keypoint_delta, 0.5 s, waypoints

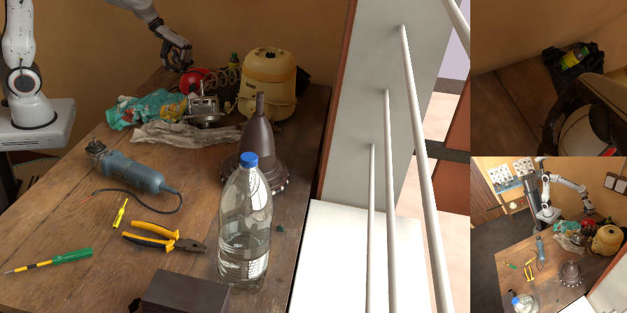R -211 722 1645, -2 97 -24, 100 3 4, 0, tips 25 55 155, 27 75 157, 9 63 93, -14 60 83, -31 58 75. Base. Camera 1511, 2 56 83, 100 -3 0

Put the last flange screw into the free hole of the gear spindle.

R484528551558438392555439405t500505498i501497498m500500499r500500500l500500499 B500500500
